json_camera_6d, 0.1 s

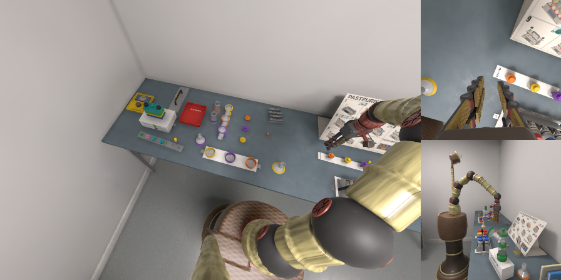R 647 27 821, 1 48 88, 100 -9 4, 28. Base. Camera 893, 0 -47 -88
{"arm": {"position": [0.647, 0.027, 0.821], "rotation": [-0.095, -0.875, 0.474, 0.995, -0.086, 0.040], "gripper": 0.028}, "base": [0.000, 0.000, 0.000]}

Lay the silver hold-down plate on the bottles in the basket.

{"arm": {"position": [0.605, -0.006, 0.841], "rotation": [-0.048, -0.883, 0.468, 0.999, -0.044, 0.019], "gripper": 0.028}, "base": [0.000, 0.000, 0.000]}
